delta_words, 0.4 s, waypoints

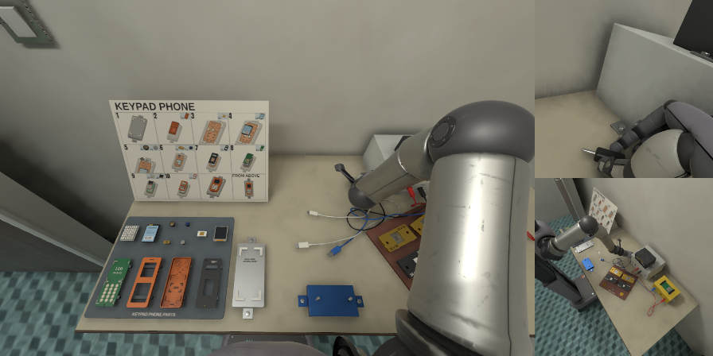R 295 573 432, -12 84 53, 90 -13 42, 3, tips 15 27 105, 13 49 107, 6 36 62, -8 34 55. Base. Camera 586, 0 79 61, 100 0 0

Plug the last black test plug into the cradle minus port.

R right 2 down 2 away 1 cw 1 close 3t501526488i505476487m500500496r500500497 B500500500
